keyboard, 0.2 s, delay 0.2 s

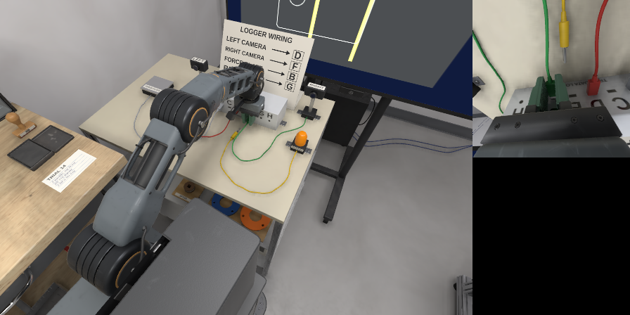R 30 654 670, 0 100 1, -88 0 47, 16. Base. Camera 706, -2 80 60, 100 3 0

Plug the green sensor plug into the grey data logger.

> d3 w6 x16
